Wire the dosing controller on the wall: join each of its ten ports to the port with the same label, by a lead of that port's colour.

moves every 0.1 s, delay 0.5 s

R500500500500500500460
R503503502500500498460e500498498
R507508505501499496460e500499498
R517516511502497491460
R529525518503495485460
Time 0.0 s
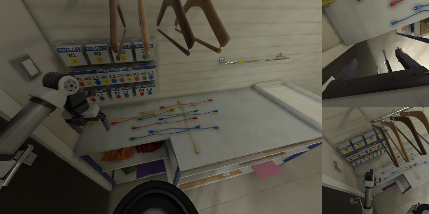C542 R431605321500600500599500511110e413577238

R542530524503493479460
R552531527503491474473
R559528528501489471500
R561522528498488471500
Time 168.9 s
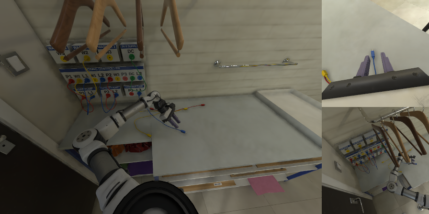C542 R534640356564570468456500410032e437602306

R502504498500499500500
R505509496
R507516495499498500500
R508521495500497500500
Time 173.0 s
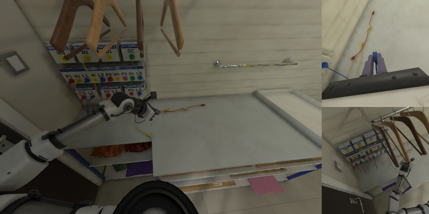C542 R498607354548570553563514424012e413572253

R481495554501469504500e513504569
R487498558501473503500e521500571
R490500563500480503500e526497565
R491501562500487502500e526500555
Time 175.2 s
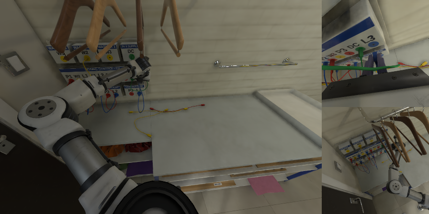C542 R469592413475569568596526510012e433557297

R500499512500499500500
R499501511
R499501510
R499500509
R498500511
R498500512e505499505
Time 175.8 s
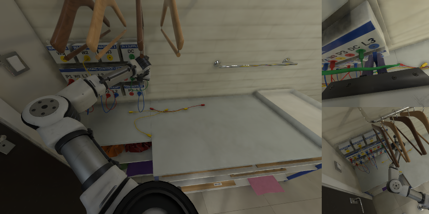C542 R469591415475569568596526509012e434558299

R499500511
R499500507
R499500503
R500500499
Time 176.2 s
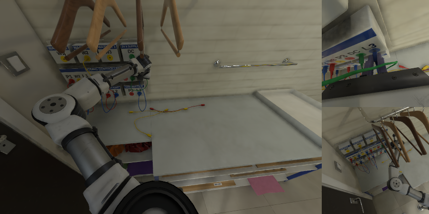C542 R468592419474569567596526510012e436558302

R500500498
hold
hold
R500499499500500500520
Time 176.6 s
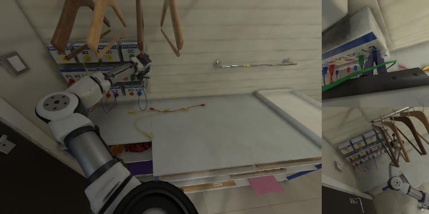C542 R468592420474570567596526510012e438558303

hold
hold
hold
R500500499
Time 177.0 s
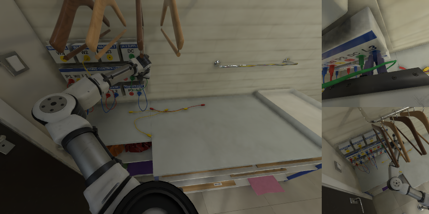C542 R468592419474568568596526510012e437558302

hold
R500500499
R501497496
R503494491
R504493481
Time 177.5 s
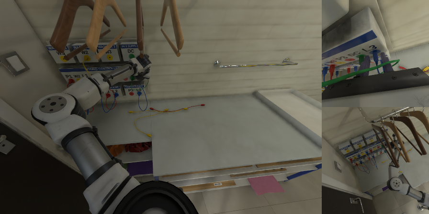C542 R468591419474568568596526510032e436558302

R505494469e489490480
R507498455500501500500e481499473
R508501446500502500500e475510468
R508505441499506498500e472514460
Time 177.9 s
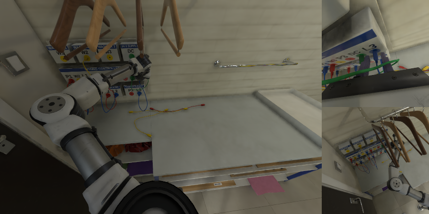C542 R468591418474568568596526510032e436558301

R509508440499512497500e472514452
R514513440499517495500e472520447
R520520444499520494500e475529449
R528531455499522494500e481537461
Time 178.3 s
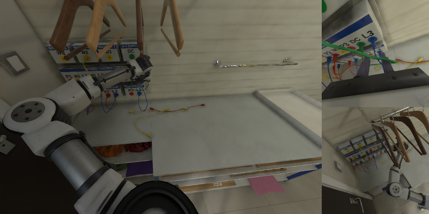C542 R471589406475568569596526510032e431555293

R534541468498523494500e487541476
R538547484497523493500e494541494
R540550497497523493500
R540551507497523494500
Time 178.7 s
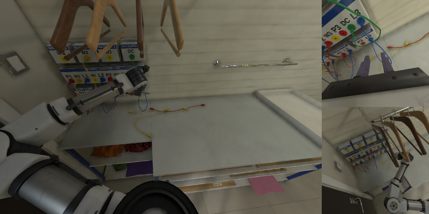C542 R476593378491569572597521492032e420562274

R539550513497522495500e507533525
R536548520497521495500e511528531
R533546525497519496500e515527536
R527542534497514497500e519525540
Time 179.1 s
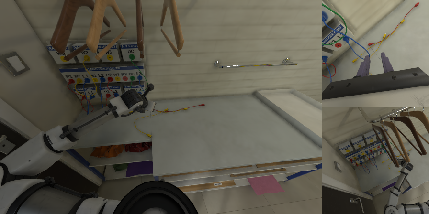C542 R488607367517570569592513464032e414578264

R521536542498508498500e522521541
R511526546e522515537
R503516544500501500500e520507532
R499507534
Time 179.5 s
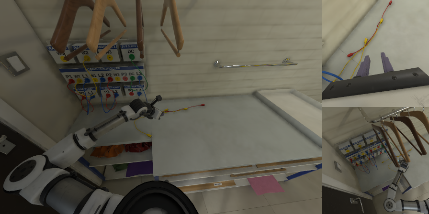C542 R506631374545571554575503434032e417593274

R498502522
R498500511
hold
hold
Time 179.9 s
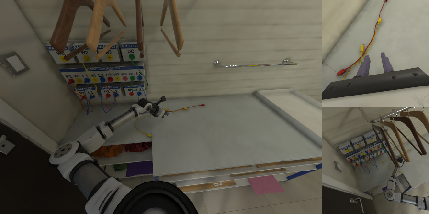C542 R514645390553571547567500426032e425602290

hold
hold
hold
R499499500
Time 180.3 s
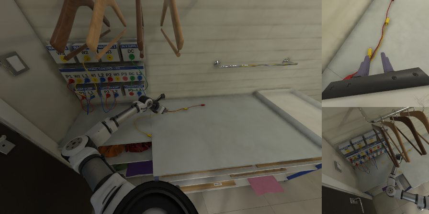C542 R513646398553571547567500425032e430603297

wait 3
R501506503500503500500
R503511506500506500500
R505511515500511500500
R506507521500514500500
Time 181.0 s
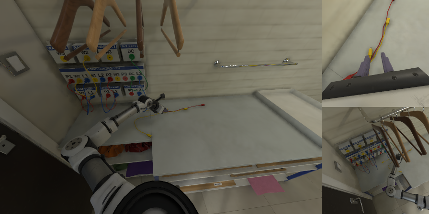C542 R513645398552571547567500426032e430602297

R507510521500512500500
R506515517501508500500e517507516
R503515510501504500500e510506508
R500510504
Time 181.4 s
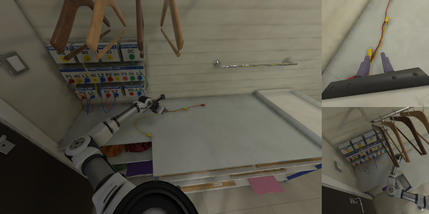C542 R514648400555571544562500422032e431604298

R500505500
R500502500
hold
hold
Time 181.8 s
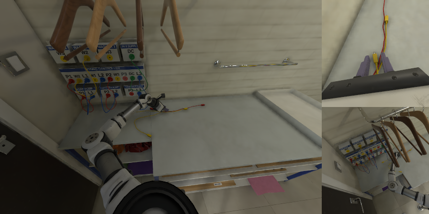C542 R516653408561571535549500413032e439609306

R500500500500500500491
hold
hold
hold
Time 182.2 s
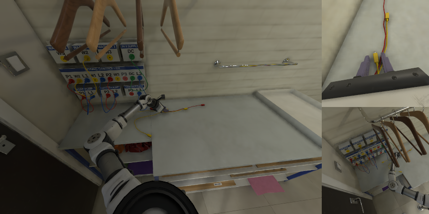C542 R516655409562571535549500413032e440610306

hold
R500500500500500500492
hold
R500500500500500500493
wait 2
R500498498
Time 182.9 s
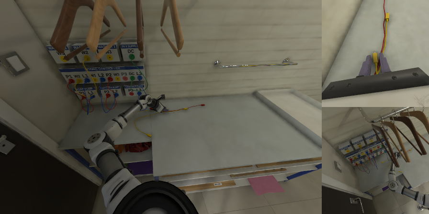C542 R516655409562571535549500413017e440610306

R500492495500500500495
R501488485
R503487469
R505490453e475493473
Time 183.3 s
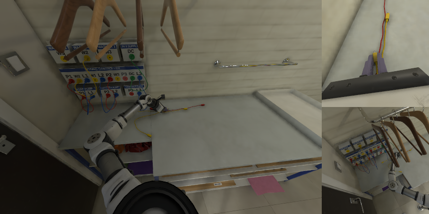C542 R516655409562571535549500413012e440610306

R506493442e472494465
R505494437499500500500e473494462
R503494436499499500500e474495458
R494489439499496500500e475492454
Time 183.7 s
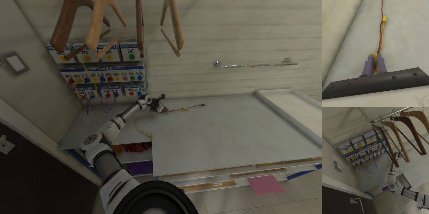C542 R517652404561571535549501413012e438609305

R481481446499492500500e475487448
R466472460499488499500e478482446
R455466476499485500500
R448463487500483500500
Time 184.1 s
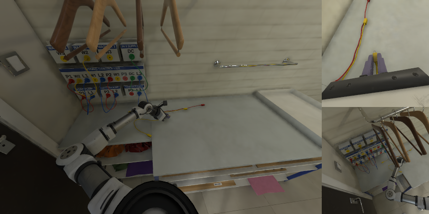C542 R519648380561571536550501413012e427607291

R445463493500482500500e491479455
R444462496500482500500e494478459
R444462496500482500500e497477462
R444463496500482500500e499477464
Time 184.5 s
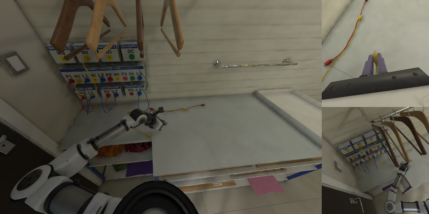C542 R509639360556570544562500421012e417601270

R444463495500481500500
R445462495500481500500
R445463495500482500500e503480472
R445463500500482500500e504475482
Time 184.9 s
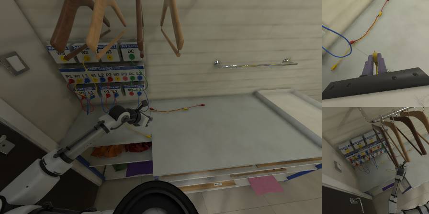C542 R486624357543571556580500439012e413593250

R445464507500481500500e503475492
R450468521500481500500e501475510
R459476538500482500500e500472530
R472486554500483500500e500473547
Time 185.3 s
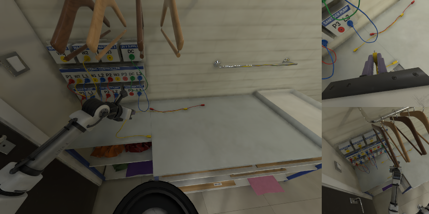C542 R466610355528571565592500460012e413585236

R483494562500485501500e502479557
R490499565501489501500e506485563
R492500566501493501500e509492562
R494501562501496500500e511498558
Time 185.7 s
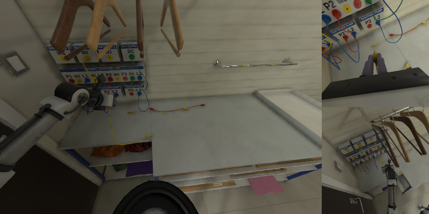C542 R441594361508571570599499489012e414574232

R495501556e513502552
R496501544e512503541
R498502530
R500501516
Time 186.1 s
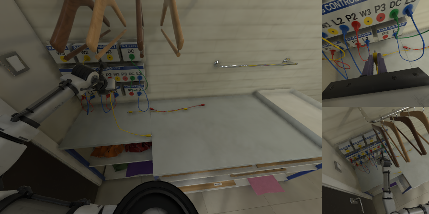C542 R433591386495571570600500508012e415565255

hold
R501501502
hold
hold
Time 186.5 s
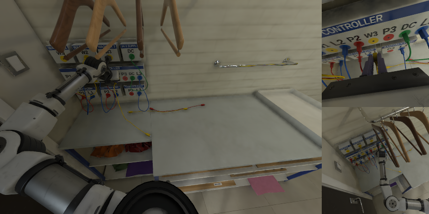C542 R431591407493571570599499510012e420565276

hold
hold
hold
hold
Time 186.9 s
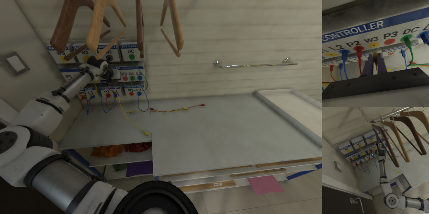C542 R431591410493570571599500510012e421566280

R499499505502500501500
R498499510505500501500
R498500512
R499502511
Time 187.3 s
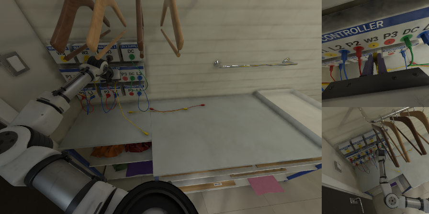C542 R431592410493571571599500510012e421566280

R500501510
R499500509
R498500510
R498500511
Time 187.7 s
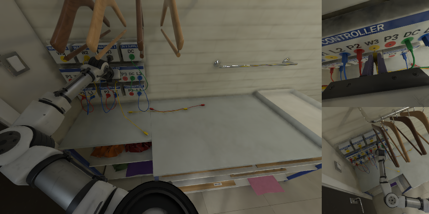C542 R431591412493568573599500510012e421567281

R498500510
R499500506502499501500
R499500501e499497497
R499500497e497497492
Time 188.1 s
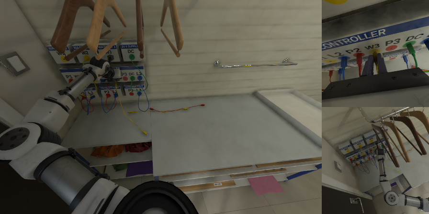C542 R431592416493568573600500510012e422568284

Re498498494
R500499497
hold
hold
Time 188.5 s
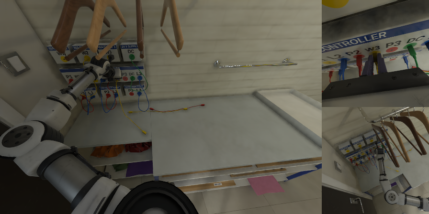C542 R431592417492568573599500510012e423568286

hold
hold
hold
R500499499500500500500
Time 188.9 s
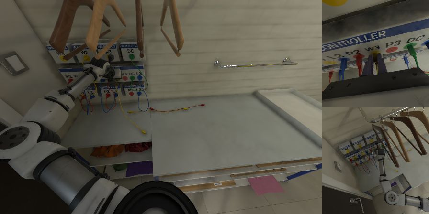C542 R431592416492567574599500510012e422567284

hold
hold
hold
R500500500
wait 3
R500500500500500500520
hold
hold
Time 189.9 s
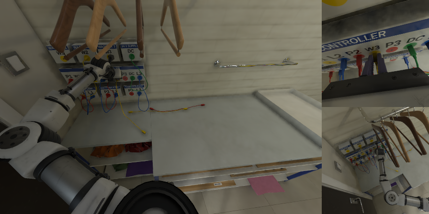C542 R431592416492567574599500510012e422567284

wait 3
R500499499
R500496494
R501493488499500500500
R502493477
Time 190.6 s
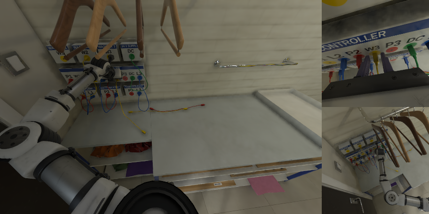C542 R431592416492567574599500510032e422567284

R503495466e489494468
R504499453500503500500e485498455
R507502444500507500500e484504446
R509505440499515499500e485515443
R510506442499523499500e488525446
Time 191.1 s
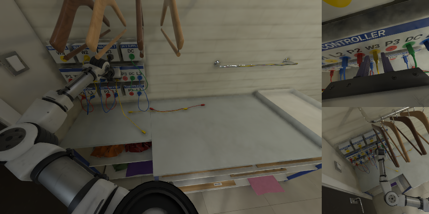C542 R431590414492567574599500510032e422566282

R510507445499528500500
R511507448499530500500
R513508450499531500500
R514511451499532500500e500534479
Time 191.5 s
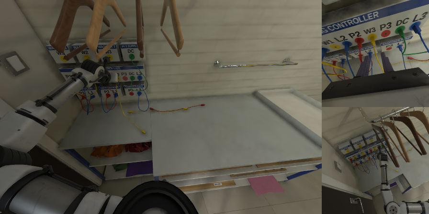C542 R433589396495567574600501506032e416566265

R516516452499532500500e502531483
R519521455499531500500e503530488
R523529463499531500500e503530497
R527535473499531501500e502526508
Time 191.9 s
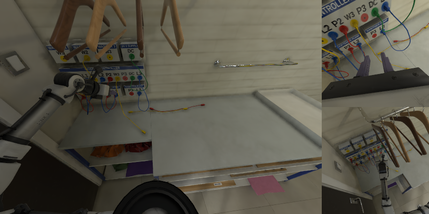C542 R437592373521568570596501471032e412578245

R529538485499532501500e502524520
R529540494499532501500e502520529
R528541502499531500500e503517538
R527541507499530501500e505515543
